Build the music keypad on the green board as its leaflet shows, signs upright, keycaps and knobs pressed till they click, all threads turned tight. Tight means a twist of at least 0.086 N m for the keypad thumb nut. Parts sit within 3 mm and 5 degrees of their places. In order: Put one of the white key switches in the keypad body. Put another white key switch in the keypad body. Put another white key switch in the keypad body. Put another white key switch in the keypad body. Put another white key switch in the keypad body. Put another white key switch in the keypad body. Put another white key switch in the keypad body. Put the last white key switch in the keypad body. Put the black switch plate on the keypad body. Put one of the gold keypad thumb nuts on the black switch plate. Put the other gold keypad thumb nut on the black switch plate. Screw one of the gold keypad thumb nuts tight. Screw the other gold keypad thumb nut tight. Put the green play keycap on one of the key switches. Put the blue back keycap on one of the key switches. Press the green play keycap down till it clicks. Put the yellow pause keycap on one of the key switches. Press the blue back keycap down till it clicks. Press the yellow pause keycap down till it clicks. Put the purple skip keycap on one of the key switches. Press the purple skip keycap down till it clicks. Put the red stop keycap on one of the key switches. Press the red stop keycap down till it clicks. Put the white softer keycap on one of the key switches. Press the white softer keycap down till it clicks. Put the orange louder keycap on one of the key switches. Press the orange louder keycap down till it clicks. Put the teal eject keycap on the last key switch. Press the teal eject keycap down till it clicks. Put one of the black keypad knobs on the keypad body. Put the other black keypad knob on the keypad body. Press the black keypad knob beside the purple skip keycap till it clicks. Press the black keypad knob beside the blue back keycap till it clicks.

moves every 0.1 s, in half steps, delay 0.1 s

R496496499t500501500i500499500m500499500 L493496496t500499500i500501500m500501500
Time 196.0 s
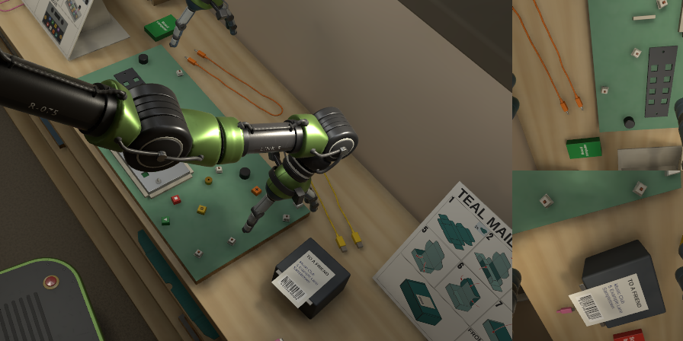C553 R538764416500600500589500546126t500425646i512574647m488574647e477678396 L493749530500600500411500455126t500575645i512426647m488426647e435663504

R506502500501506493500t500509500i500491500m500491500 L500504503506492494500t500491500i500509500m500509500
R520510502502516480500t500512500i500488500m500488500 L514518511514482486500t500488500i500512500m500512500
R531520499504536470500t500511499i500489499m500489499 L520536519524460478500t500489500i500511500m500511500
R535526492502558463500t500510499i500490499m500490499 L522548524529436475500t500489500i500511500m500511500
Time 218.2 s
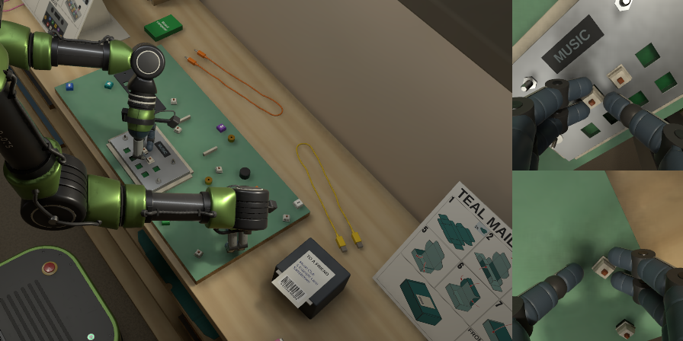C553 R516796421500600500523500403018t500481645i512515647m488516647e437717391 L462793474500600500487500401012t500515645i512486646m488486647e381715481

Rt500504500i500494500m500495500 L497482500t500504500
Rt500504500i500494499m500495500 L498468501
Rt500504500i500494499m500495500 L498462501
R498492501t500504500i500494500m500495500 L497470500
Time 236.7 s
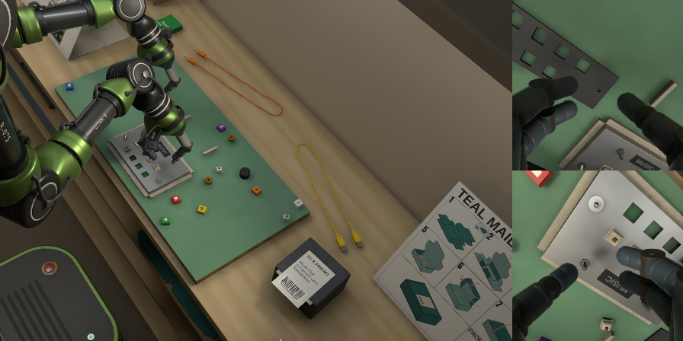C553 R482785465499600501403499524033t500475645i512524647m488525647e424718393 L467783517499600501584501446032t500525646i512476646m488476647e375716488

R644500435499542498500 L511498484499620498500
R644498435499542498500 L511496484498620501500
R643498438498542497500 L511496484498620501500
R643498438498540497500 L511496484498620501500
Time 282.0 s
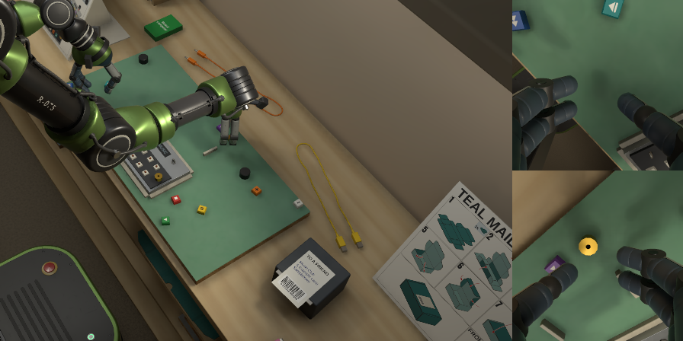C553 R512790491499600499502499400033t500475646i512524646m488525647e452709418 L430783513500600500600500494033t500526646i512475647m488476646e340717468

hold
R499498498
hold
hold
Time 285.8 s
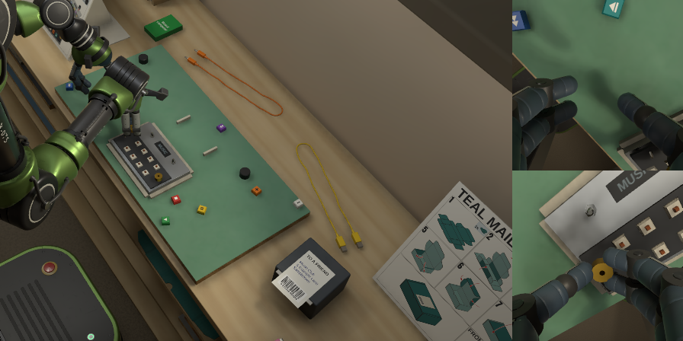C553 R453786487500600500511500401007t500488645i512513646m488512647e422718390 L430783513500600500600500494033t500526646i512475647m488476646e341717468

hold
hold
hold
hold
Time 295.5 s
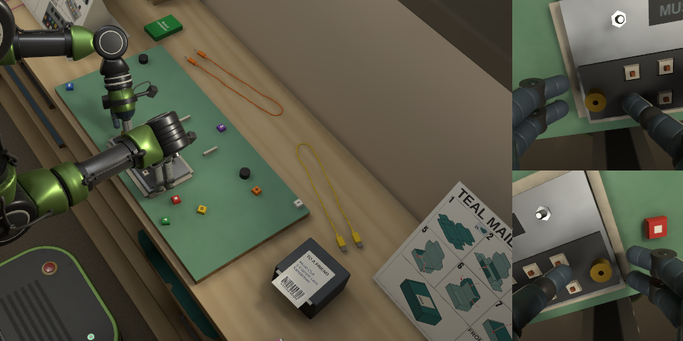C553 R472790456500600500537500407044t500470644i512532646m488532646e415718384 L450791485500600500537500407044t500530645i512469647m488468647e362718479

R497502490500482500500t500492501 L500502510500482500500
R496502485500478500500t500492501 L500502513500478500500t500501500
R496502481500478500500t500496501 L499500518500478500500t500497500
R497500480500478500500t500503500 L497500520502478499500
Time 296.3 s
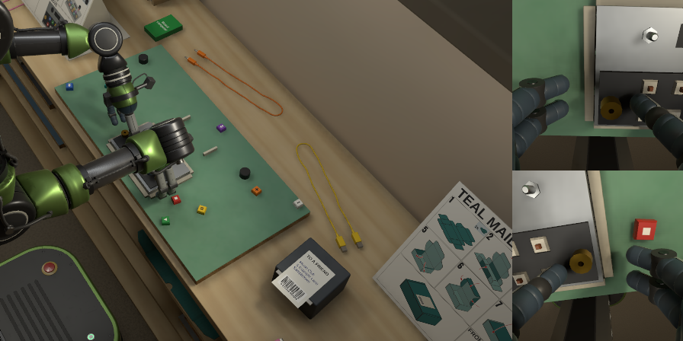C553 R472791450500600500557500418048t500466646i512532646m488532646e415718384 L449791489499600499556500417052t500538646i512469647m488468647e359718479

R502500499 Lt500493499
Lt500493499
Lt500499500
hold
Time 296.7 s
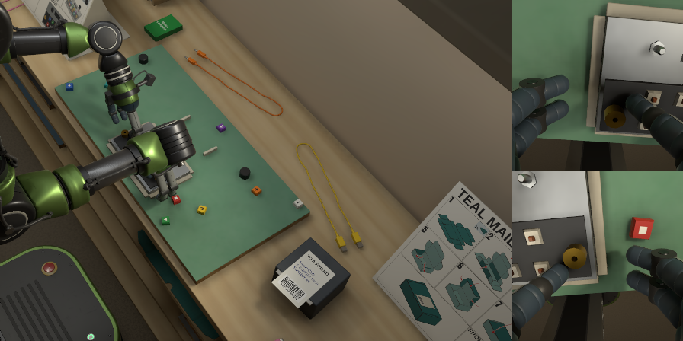C553 R472791450500600500560500420048t500467646i512532646m488532646e415718384 L450791491500600500559500420046t500532645i512469647m488468647e360718479

hold
hold
R496498498 L496498498
R496498498 L496498498
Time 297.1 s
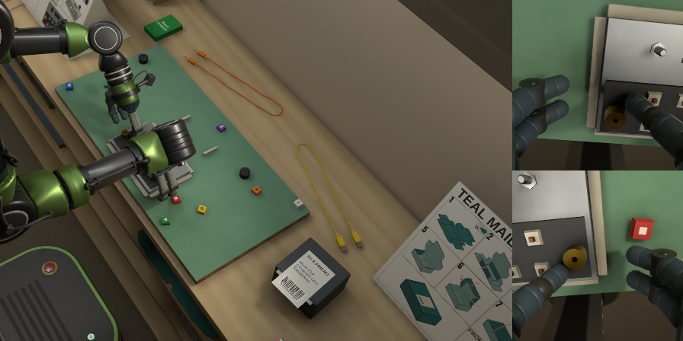C553 R472791450500600500560500420048t500467646i512532646m488532646e415718384 L450791491500600500560500420047t500532645i512469647m488468647e359718479

hold
R498500497
hold
hold
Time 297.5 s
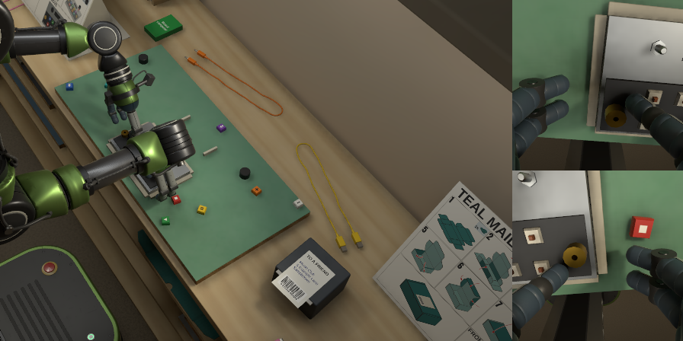C553 R472791450500600500560500420048t500467646i512532646m488532646e415718384 L450791491500600500560500420047t500532645i512469647m488468647e359718479

hold
R514498502 L486500501
R530498503 L474500502
R540498507 L466500498
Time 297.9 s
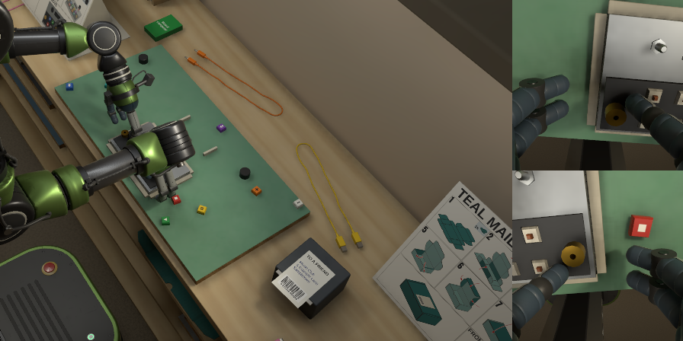C553 R472791449500600500560500420048t500467646i512532646m488532646e415718384 L449791491500600500560500420047t500532645i512469647m488468647e358718479

R540498510 L461500492
R543498510499500498500t500505499 L454502489
R541498504t500509499 L452502493t500491499
R529500488t500510499 L464500509t500489499
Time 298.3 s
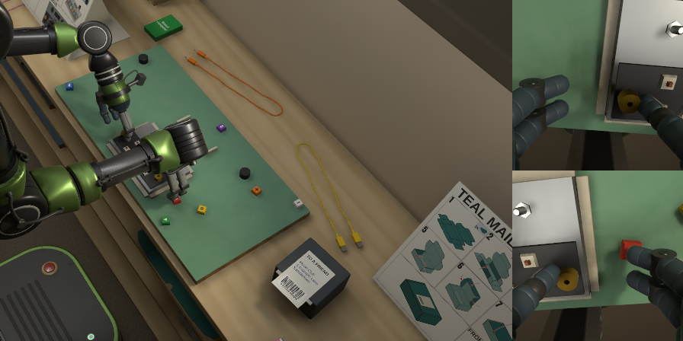C553 R480791451500600500560500420053t500462646i512532646m488532646e421718389 L443791490500600500560500420055t500540646i512469647m488468647e351718476

R513498478t500507499 L481498522t500489499
R490500477t500501500 L507498522
R472498486t500498500 L525500514t500500501
R463500490 L536500508t500503501
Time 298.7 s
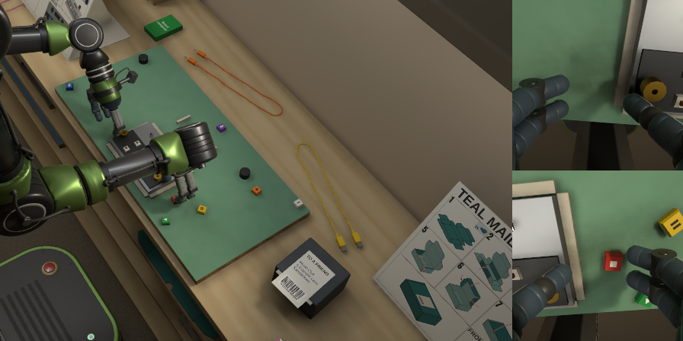C553 R481791448500600500560500420045t500470645i512532646m488532646e420718388 L441791493500600500560500420042t500528645i512469647m488468647e352718476

R457500490t500496501 L542500509t500507501
R450504487t500492501 L546500508t500513502
R450504493t500486503 L544500502t500517503
R462504509t500482503 L529500486t500519502
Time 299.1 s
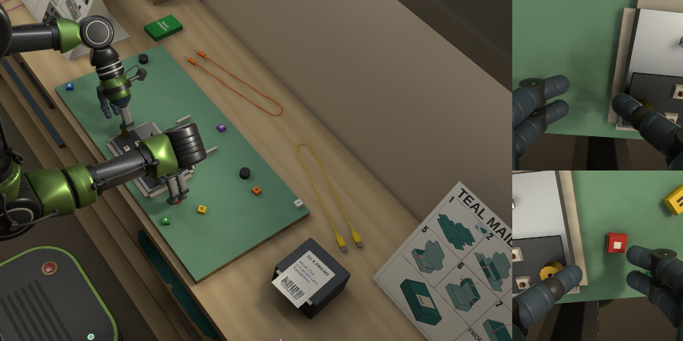C553 R477790447500600500559500419035t500479643i512532646m488532646e416718386 L446791495500600500559500420036t500522644i512469647m488468647e357718478

R481502524t500483503 L512500473t500513501
R504500522t500496500 L490498477t500500499
R522498513t500503499 L472500486t500495500
R534498509t500505499 L461500492t500494500
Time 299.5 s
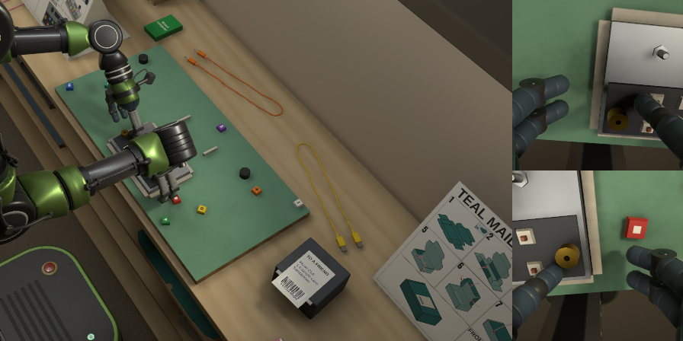C553 R473791449500600499560500420053t500462646i512532646m488532646e415718385 L450791492500600500560500420054t500539646i512469647m488468647e359718479

R537498510t500504500 L460500490t500496500
R542498509t500506500 L456500488
R542498503t500509499 L455500494t500491499
R529498488t500510499 L466500511t500488499
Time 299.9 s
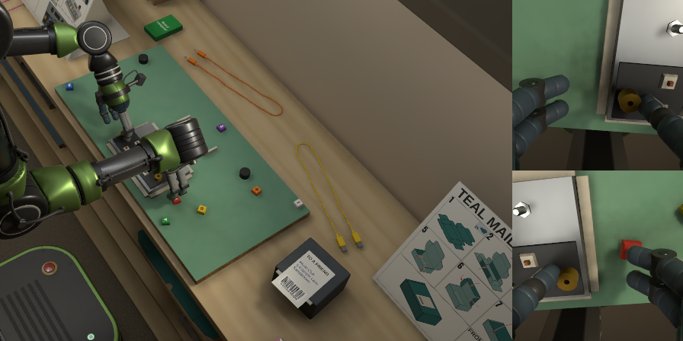C553 R479791451500600500560500420054t500460646i512532646m488532646e420718388 L444791490500600500560500420055t500541646i512469647m488468647e353718477

R512498476t500508499 L481500524t500489499
R490500477t500501500 L506500521t500495499
R472500486t500498500 L524500512t500501500
R463500490 L536498508t500504500
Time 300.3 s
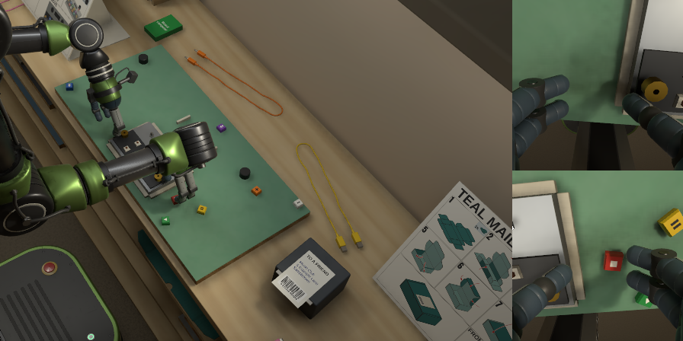C553 R482791449500600500560500420045t500470645i512532646m488532646e421718389 L440791493500600500560500420043t500529645i512469647m488468647e351718476

R456500488t500496501 L543498510t500507501
R450504487t500492502 L550498513t500511502
R452504493t500486503 L548500504t500516503
R464504509t500483503 L532502486t500518503
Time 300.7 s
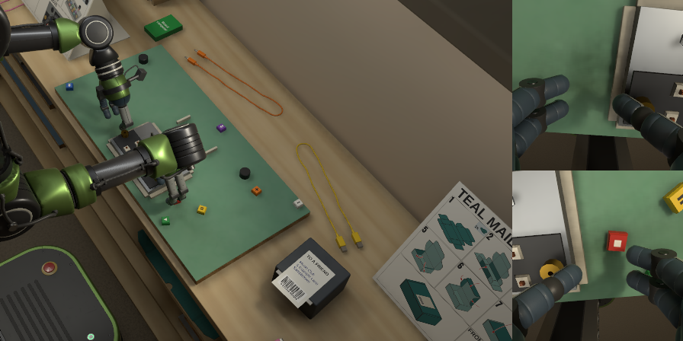C553 R476790447500600500559500419036t500479643i512532646m488532646e416718386 L446791495500600500559500419036t500522643i512469647m488468647e357718478

R482502526t500484502 L514500472t500514502
R504500522t500494500 L490498477t500501500
R522498513t500502500 L469498486t500495500
R533498508t500505499 L460500490
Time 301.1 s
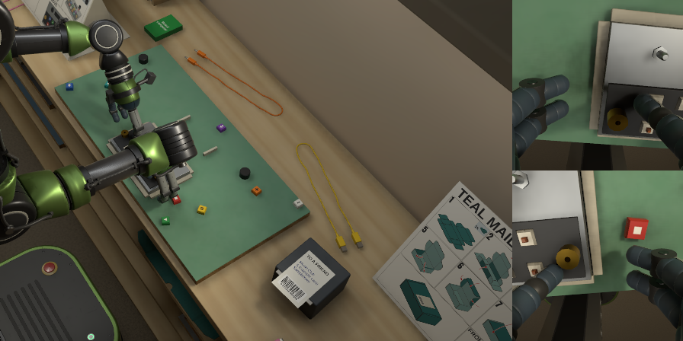C553 R473791449500600499560500420053t500461646i512532646m488532646e415718385 L450791492500600500560500420054t500540646i512469647m488468647e359718479

R537498510t500505500 L460500490t500496500
R542498509t500506499 L457502490t500495499
R542498503t500509499 L455502494t500491499
R529498488t500511499 L466500511t500488498
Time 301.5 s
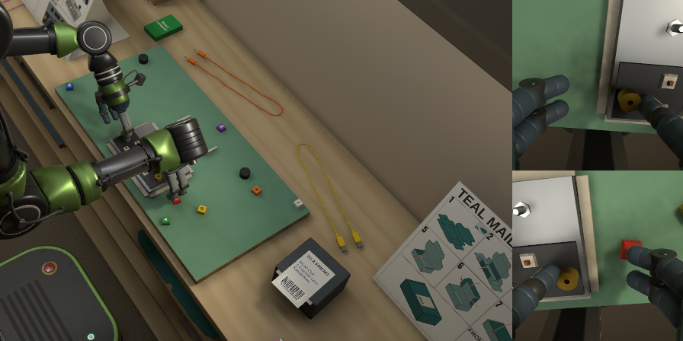C553 R479791451500600500560500420055t500460646i512532646m488532646e420718388 L444791490500600500560500420055t500541646i512469647m488468647e353718477

R512498476t500508499 L482498523t500489498
R490498477t500501500 L507498522t500495499
R472500486t500498500 L524500512t500501501
R463500490 L535500506t500504501
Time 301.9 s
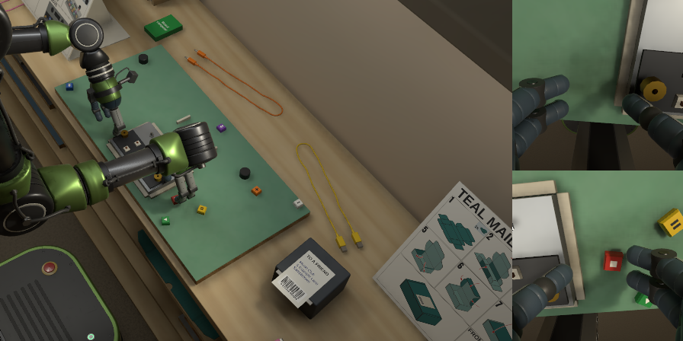C553 R482791449500600500560500420044t500470645i512532646m488532646e421718389 L440791493500600500560500420043t500529644i512469647m488468647e351718476

R457500490t500496501 L540500510t500507501
R450504487t500492502 L548500511t500512502
R452504493t500486503 L546500505t500517503
R464504509t500483503 L532502486t500518503
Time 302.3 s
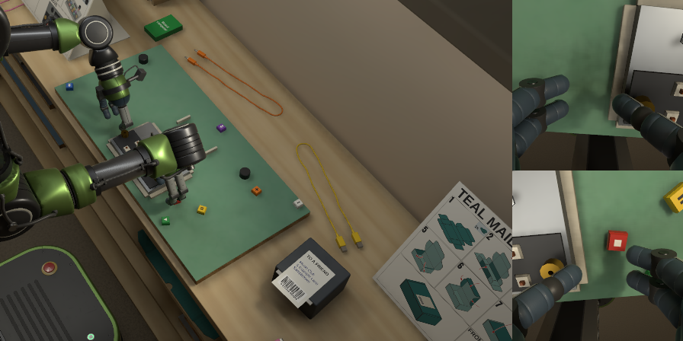C553 R476790447500600500559500420036t500479643i512532646m488532646e416718386 L446791495500600500559500420036t500522643i512469647m488468647e357718478

R484500525t500484502 L515500474t500514502
R504500522t500495500 L492498476t500501500
R522498513t500503500 L472498486t500495500
R533498508t500506499 L460500490t500494499
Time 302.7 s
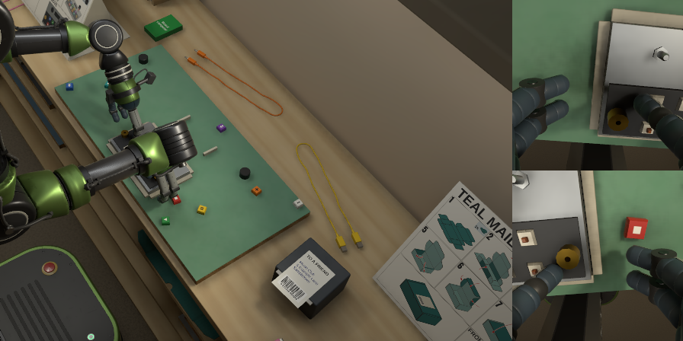C553 R473791449500600499560500420053t500461646i512532646m488532646e415718385 L450791492500600500560500420054t500539646i512469647m488468647e359718479

R537498510 L460500490
R542498509t500506499 L457500490t500495499
R542498503t500509499 L455500494t500491499
R530498487t500511499 L466500511t500488499
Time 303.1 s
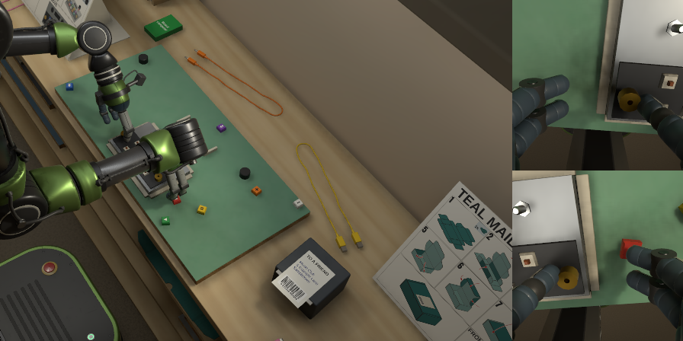C553 R479791451500600500560500420055t500460646i512532646m488532646e420718388 L444791490500600500560500420055t500541646i512469647m488468647e353718477

R514498475t500509499 L482500523t500489499
R490500477t500501500 L506500521t500495500
R472500486t500498500 L524500512t500501500
R461500492t500497501 L534498509t500504501
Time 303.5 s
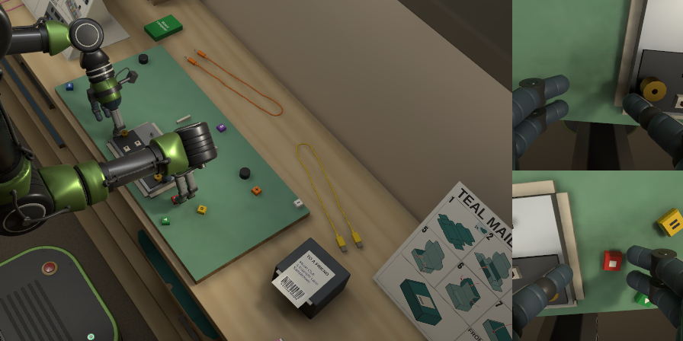C553 R482791448500600500560500420044t500471645i512532646m488532646e421718389 L440791493500600500560500420043t500529645i512469647m488468647e351718476

R457500490t500496501 L543498510t500507501
R452504489t500492502 L550498513t500511502
R454504495t500486502 L548500504t500516503
R466504511t500483503 L532502486t500518503
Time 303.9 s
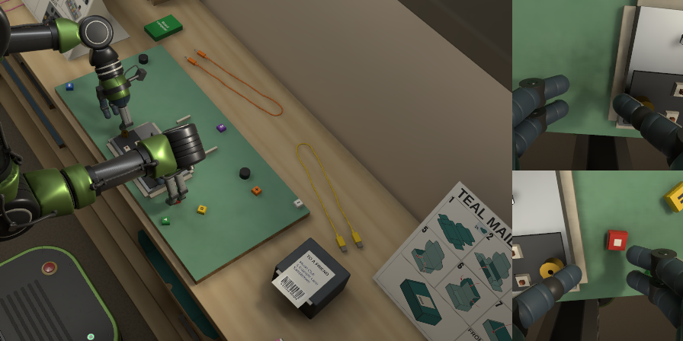C553 R476790447500600500559500420036t500478643i512532646m488532646e416718386 L446791495500600500559500420036t500522643i512469647m488468647e357718478

R481500524t500485502 L515502474t500513501
R488498521t500496500 L505500476t500500499
R494498512t500503499 L499498486t500495499
Rt500505499 L498498494
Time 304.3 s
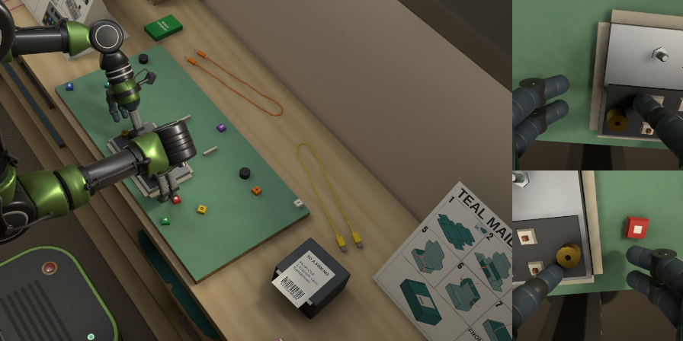C553 R472791449500600499560500420053t500462646i512532646m488532646e415718384 L451791492500600500560500420053t500539646i512469647m488468647e360718479

Rt500504500 Lt500497500
Lt500498500
hold
hold
hold
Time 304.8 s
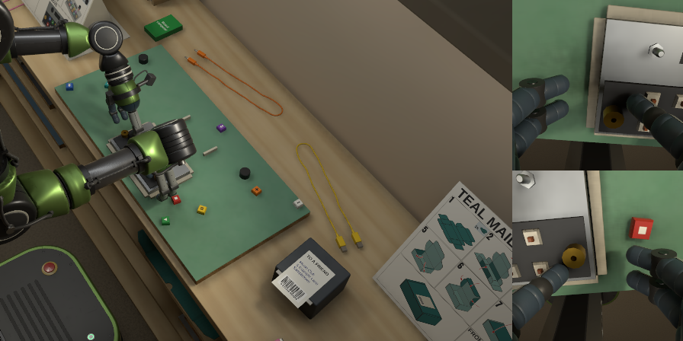C553 R472791450500600500560500420048t500467646i512532646m488532646e415718384 L451791491500600500560500420047t500533645i512469647m488468647e359718479

R500500503 L501500502
hold
L501500502
hold
hold
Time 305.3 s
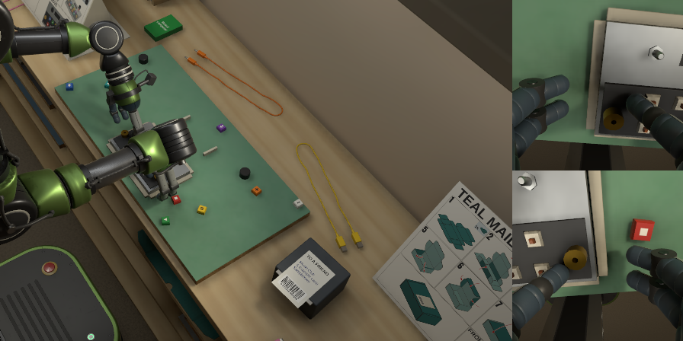C553 R472791450500600500560500420048t500467646i512532646m488532646e416718385 L451791492500600500560500420047t500533645i512469647m488468647e360718479

hold
R513498498 L480498500
R526498498 L464498499
R537498502 L455500494
R538498507 L457500490
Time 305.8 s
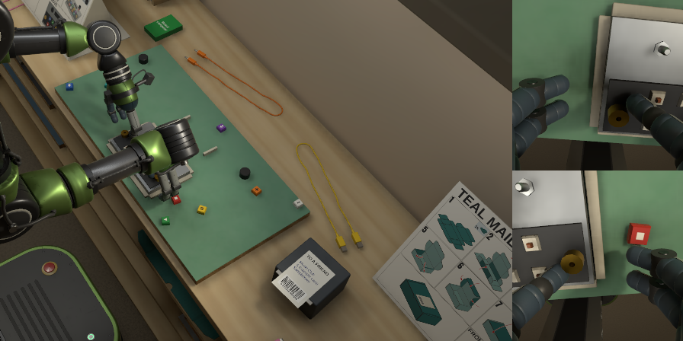C553 R474791450499600500560500420050t500465646i512532646m488532646e418718386 L448791492500600500560500420050t500535646i512469647m488468647e356718478

R542498509t500505499 L453502488
R540500503t500509499 L452502493t500490499
R529500488t500509499 L463500510t500487499
R513498478 L481500524t500488499
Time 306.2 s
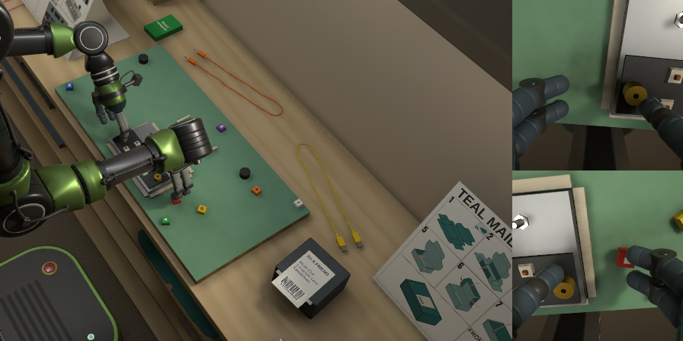C553 R481791451500600500560500420050t500465646i512532646m488532646e421718389 L442791490500600500560500420054t500540646i512469647m488468647e351718476

R490498480t500501500 L507498522t500492499
R472500486t500498500 L527500512t500501500
R463500490 L536498508
R456500488 L539500508t500507501
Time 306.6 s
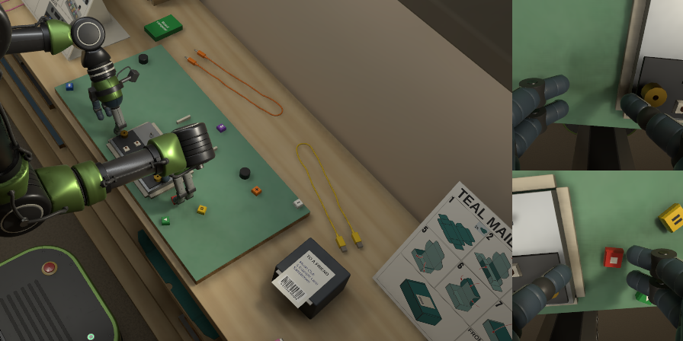C553 R481791449500600500560500420044t500470645i512532646m488532646e420718388 L441791493500600500560500420041t500527644i512469647m488468647e352718476

R449502486t500493501 L544498509t500511502
R448504491t500487503 L541500502t500515503
R460504510t500483504 L528500484t500515503
R479502526t500482503 L512500473t500511501
